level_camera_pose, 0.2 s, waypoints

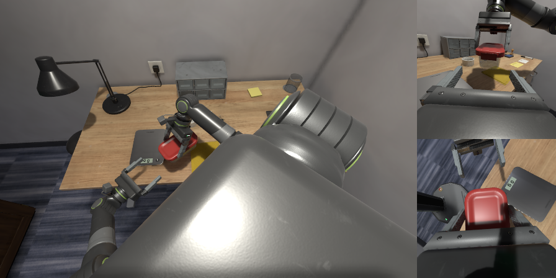R -151 644 368, -36 87 -34, -64 3 77, 97. L -247 681 278, 66 0 75, 75 0 -66, 110. Camera 1547, 0 85 53, 100 0 0
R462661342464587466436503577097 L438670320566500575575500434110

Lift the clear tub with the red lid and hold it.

R455660337464584461427501569087
